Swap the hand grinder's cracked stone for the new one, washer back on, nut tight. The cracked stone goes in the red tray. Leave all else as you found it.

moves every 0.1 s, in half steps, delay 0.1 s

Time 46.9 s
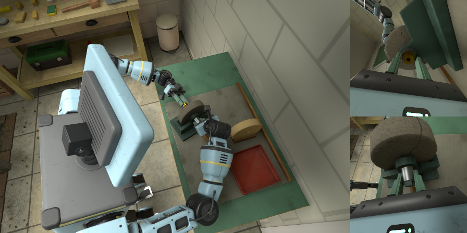C561 R511742375464575556584500555027e511717270 L499739398554500416567561543038e400707441

L500500500557500407500
L500500500557500405500e497510497
L500502500559500406500
L500500500559498407500
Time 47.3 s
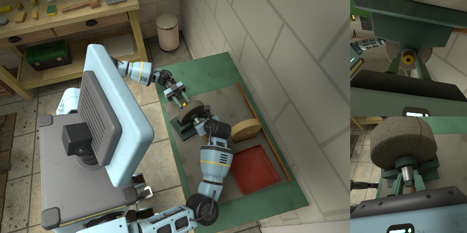C561 R511742375464575556584500555027e511717270 L499739398553500416583481553038e398710440

L501500498557500407500
L500500500557500407500
L500500500557500405500
L498500499559500406500e495512496
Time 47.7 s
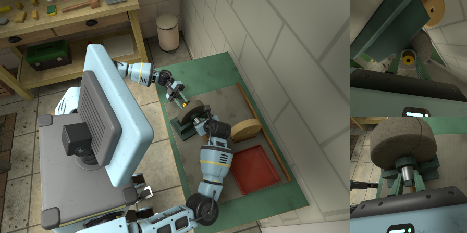C561 R511742375463575556584500555027e511717270 L499739398554500416544415528038e397713439

L500500500559498407500
L500500500557498407500
L500500500557500405500
L500500500557500407500
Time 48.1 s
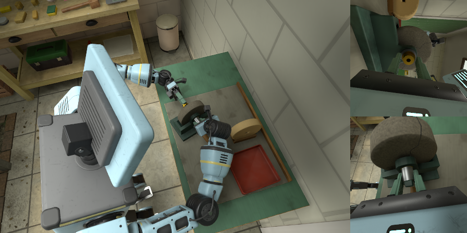C561 R511742375464575556584500555027e511717270 L499739398554500416476404484038e396717438

L500500500559500407500e496516492
L500500500559500407500
L500500500557500405500
L500502500557500407500
